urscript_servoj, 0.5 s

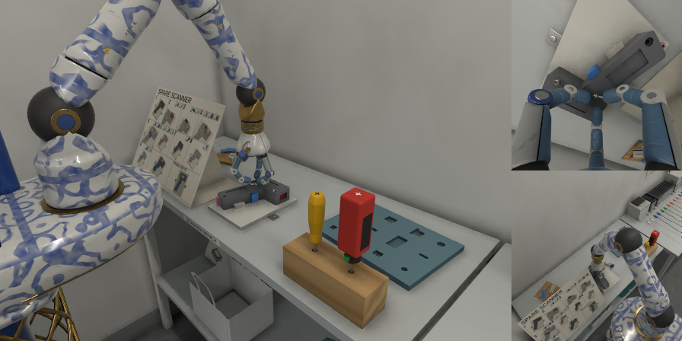R joints 7 38 1 113 1 29 -101, 482 -44 862, 0 1 -100, -8 100 1, 22, tips 0 -19 132, 16 9 133, -16 9 133. Torso joints 574. Base. Camera -73 -743 1303, 57 71 -42, 77 -64 -5
servoj([0.1216, 0.6582, 0.0125, 1.9778, 0.0124, 0.5042, -1.7708])
rq_move(216)
set_thumb([0.000, -0.019, 0.132])
set_index([0.016, 0.009, 0.133])
set_middle([-0.016, 0.009, 0.133])
set_torso([0.574])
set_base([0.000, 0.000, 0.0000])

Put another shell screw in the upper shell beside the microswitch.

servoj([0.1263, 0.6932, 0.0183, 1.9734, 0.0041, 0.4740, -1.7815])
set_index([0.017, 0.009, 0.133])
set_middle([-0.017, 0.009, 0.133])
